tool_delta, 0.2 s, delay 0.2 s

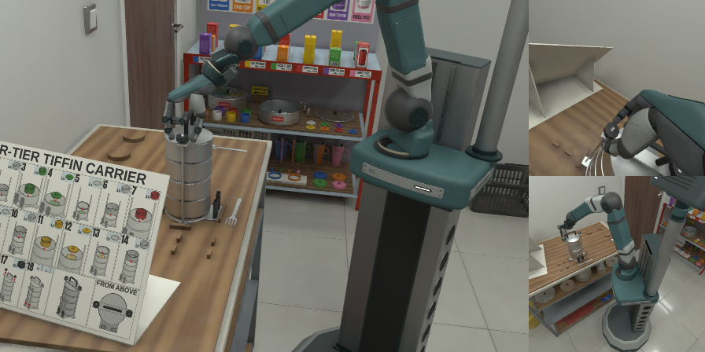R -151 475 1136, -3 97 -26, -100 0 9, 19, tips 15 23 124, 16 70 125, 7 43 74. Base. Camera 1620, 3 45 90, 100 -6 0

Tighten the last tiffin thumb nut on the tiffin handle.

R502500500504463448501t501500501i500500500m500500500 B500500500
